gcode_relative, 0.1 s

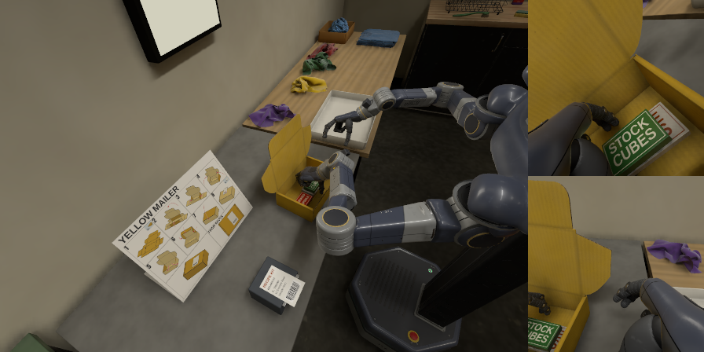R 536 -129 146, 5 56 -83, 100 -9 0, 84, tips 15 -3 124, 24 96 125, 7 96 125, -10 40 66, -22 39 59. L 542 70 32, 0 -1 -100, -100 9 0, 85, tips 15 3 125, 24 -97 126, 7 -97 125, -10 -41 65, -22 -39 59. Base. Camera 258 709 834, 44 -53 -72, -82 -57 -8

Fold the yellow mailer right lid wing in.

T1 G91 G1 X0.0 Y0.0 Z0.0 A0.0 B0.0 C0.0 S83.5
T2 G91 G1 X-0.3 Y11.5 Z-0.9 A-0.4 B-0.2 C-1.6 S84.9
